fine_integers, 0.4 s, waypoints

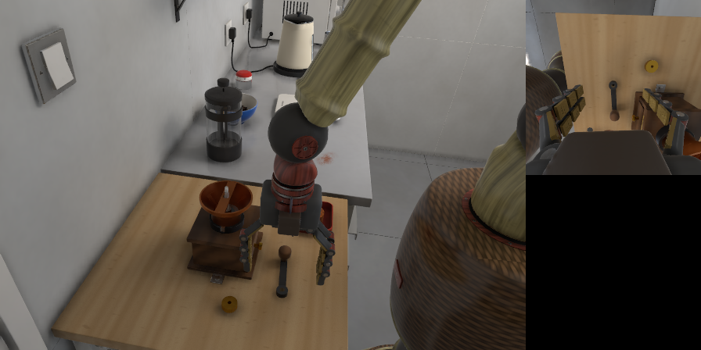R 448 113 68, -1 0 -100, 100 -1 -1, 116. Camera 465 588 608, 5 -81 -58, -99 -9 4
44785,11337,6823,-22296,-22080,76,11597

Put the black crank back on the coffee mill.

44898,11291,2895,-22236,-22178,65,7597
